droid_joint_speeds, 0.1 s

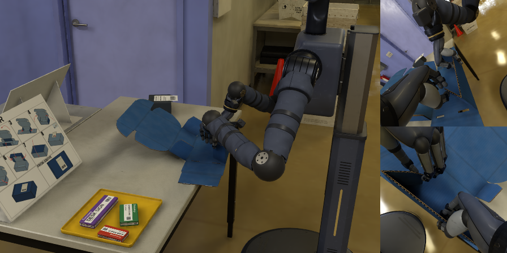R joints 22 13 -53 119 19 -104 49, 350 4 784, -36 0 -93, 90 24 -35, 0, tips 15 29 122, 21 44 123, 5 43 123, -12 47 122, -28 84 110. L joints 6 52 -28 126 75 -53 -35, 374 123 825, 8 -25 -97, -30 92 -26, 13, tips 16 -36 122, 21 -62 124, 4 -65 124, -12 -64 121, -28 -67 109. Torso joints 665. Base. Camera -48 1661 1572, 29 -87 -39, -95 -32 1

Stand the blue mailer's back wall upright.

[0.00, 0.01, 0.01, 0.00, 0.01, 0.00, 0.00, 1.00, 0.000, 0.000, 0.000, 0.000, 0.000, 0.000, 0.000, 0.000, 0.000, 0.000, 0.000, 0.000, 0.000, 0.000, 0.000, -0.18, 0.40, 0.31, 0.04, 0.52, 0.08, -0.26, 0.69, 0.000, 0.000, 0.000, 0.000, 0.000, 0.000, 0.000, 0.000, 0.000, 0.000, 0.000, 0.000, 0.000, 0.000, 0.000, -0.001, 0.000, 0.000, 0.00]
